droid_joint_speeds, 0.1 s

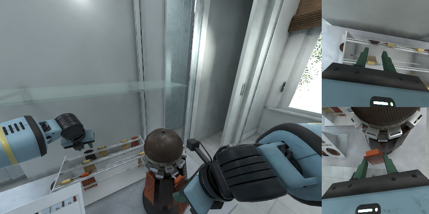R joints 139 44 -101 138 75 -63 61, 421 -89 257, 42 34 -84, 63 -78 0, 46. L joints 124 45 -98 81 68 -72 -118, 686 346 216, 47 18 -86, 36 -93 0, 39. Torso joints 392. Base. Camera 213 -7 597, 94 -7 -34, -7 -100 0

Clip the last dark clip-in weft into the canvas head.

[-0.12, -0.04, -0.07, 0.05, -0.47, -0.20, 0.61, 0.69, -0.16, -0.15, 0.01, -0.41, 0.03, 0.14, -0.15, 0.65, 0.000, 0.000, 0.000, 0.00]
